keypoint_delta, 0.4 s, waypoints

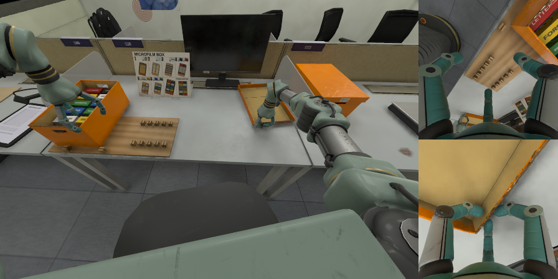R 310 610 580, 0 100 -1, 11 -1 -99, 21, tips 0 -18 133, 16 9 133, -16 9 133. L -461 360 381, 0 100 0, -90 0 44, 100, tips 0 58 147, 50 -29 146, -50 -29 146. Base. Head -10 52. Camera 622, 0 79 61, 100 0 0

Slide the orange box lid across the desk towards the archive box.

R500500500501500490499500510t500499500i493496500m508495500 L500500500496500502504500498t500500500i500500500m500500500
